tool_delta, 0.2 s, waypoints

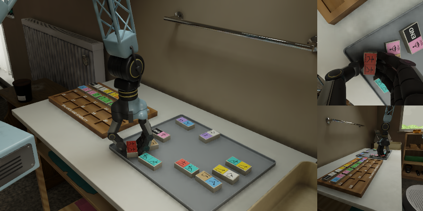R -82 574 870, 3 100 0, 99 -3 16, 31, tips 0 -29 175, 30 26 177, 0 26 178, -30 25 178. Camera 1365, 1 44 90, 100 -1 0

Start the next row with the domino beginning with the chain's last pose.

R500500481500500500485t500514495i500492498m500492498r500491498
